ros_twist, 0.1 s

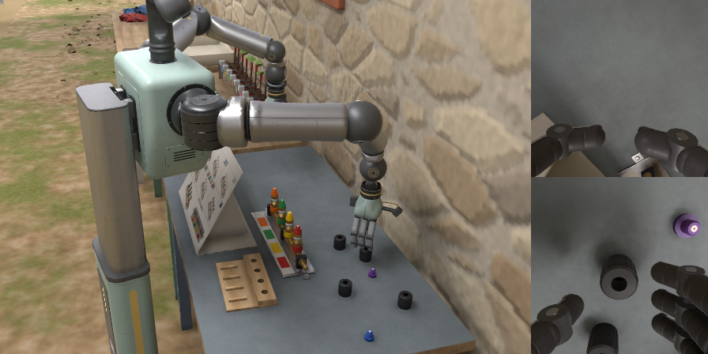R 565 -225 73, -1 -1 -100, -79 -61 2, 53, tips 0 -37 145, 23 33 147, 0 33 147, -23 33 146. L 559 345 199, 1 0 -100, 63 -77 1, 20, tips 0 20 129, 23 -102 129, 0 -18 130, -23 -102 129. Base. Camera -346 -1374 1006, 40 80 -45, 89 -45 0

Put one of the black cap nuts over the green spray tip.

right_twist: {linear: {x: 0.000, y: 0.000, z: 0.000}, angular: {x: 0.00, y: 0.00, z: 0.00}}
right_gripper: {position: 0.050}
right_thumb: {thumb_x: 0.000, thumb_y: 0.000, thumb_z: 0.000}
right_index: {index_x: 0.000, index_y: 0.000, index_z: 0.000}
right_middle: {middle_x: 0.000, middle_y: 0.000, middle_z: 0.000}
right_ring: {ring_x: 0.000, ring_y: 0.000, ring_z: 0.000}
left_twist: {linear: {x: 0.000, y: 0.000, z: 0.000}, angular: {x: 0.00, y: 0.00, z: 0.00}}
left_gripper: {position: 0.020}
left_thumb: {thumb_x: 0.000, thumb_y: 0.000, thumb_z: 0.000}
left_index: {index_x: 0.000, index_y: 0.000, index_z: 0.000}
left_middle: {middle_x: 0.000, middle_y: 0.000, middle_z: 0.000}
left_ring: {ring_x: 0.000, ring_y: 0.000, ring_z: 0.000}
cmd_vel: {linear: {x: 0.000, y: 0.000}, angular: {z: 0.00}}
